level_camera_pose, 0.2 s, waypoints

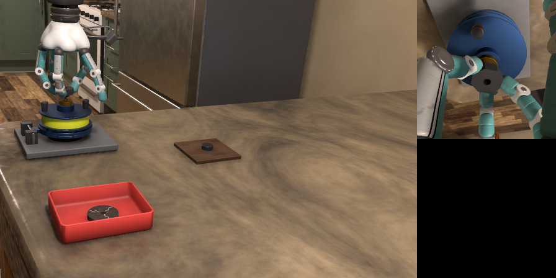R -292 290 1035, 0 100 0, -60 0 -80, 28, tips 0 -21 145, 88 -29 146, 13 18 146, -13 18 146, -88 -29 146. Base. Camera 421, 3 34 94, 100 -10 0
R427573509500600500440500420028t500500500i500500500m500500500r500500500l500500500 B500500500

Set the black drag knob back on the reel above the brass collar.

R427574509500600500440500420013t500520488i501500499m486483487r513482487l499500499
